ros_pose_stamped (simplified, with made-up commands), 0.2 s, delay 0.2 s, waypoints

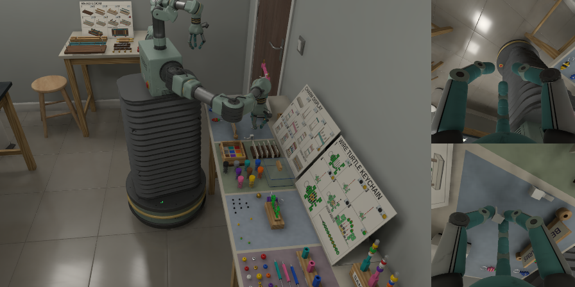R 432 -382 843, 0 0 -100, -94 34 0, 12, tips 0 -24 148, 7 5 147, -8 5 147. L 328 317 1036, 0 0 -100, 76 -65 0, 32, tips 0 24 146, 21 -12 147, -21 -12 147. Base. Camera -349 -1696 1867, 31 73 -61, 93 -36 3
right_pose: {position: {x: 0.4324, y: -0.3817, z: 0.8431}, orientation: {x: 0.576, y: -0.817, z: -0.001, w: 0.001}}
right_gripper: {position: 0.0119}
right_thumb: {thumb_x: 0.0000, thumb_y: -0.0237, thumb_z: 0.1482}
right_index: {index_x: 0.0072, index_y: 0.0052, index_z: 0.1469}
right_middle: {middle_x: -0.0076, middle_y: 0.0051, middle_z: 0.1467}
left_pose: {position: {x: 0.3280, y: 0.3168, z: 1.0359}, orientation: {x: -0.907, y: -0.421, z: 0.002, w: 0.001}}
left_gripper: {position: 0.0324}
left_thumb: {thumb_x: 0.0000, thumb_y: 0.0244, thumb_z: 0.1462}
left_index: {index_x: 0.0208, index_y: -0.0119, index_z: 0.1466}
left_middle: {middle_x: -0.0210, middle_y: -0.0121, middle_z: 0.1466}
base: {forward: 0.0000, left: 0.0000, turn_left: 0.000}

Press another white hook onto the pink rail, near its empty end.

right_pose: {position: {x: 0.4190, y: -0.3335, z: 0.9331}, orientation: {x: 0.580, y: -0.815, z: 0.000, w: -0.004}}
right_gripper: {position: 0.0000}
right_thumb: {thumb_x: 0.0000, thumb_y: -0.0176, thumb_z: 0.1463}
right_index: {index_x: 0.0064, index_y: 0.0023, index_z: 0.1461}
right_middle: {middle_x: -0.0064, middle_y: 0.0013, middle_z: 0.1452}
left_pose: {position: {x: 0.3277, y: 0.3180, z: 1.0358}, orientation: {x: -0.907, y: -0.421, z: 0.001, w: 0.003}}
left_gripper: {position: 0.0331}
left_thumb: {thumb_x: 0.0000, thumb_y: 0.0240, thumb_z: 0.1465}
left_index: {index_x: 0.0206, index_y: -0.0118, index_z: 0.1462}
left_middle: {middle_x: -0.0208, middle_y: -0.0120, middle_z: 0.1469}
base: {forward: 0.0002, left: 0.0005, turn_left: 0.000}
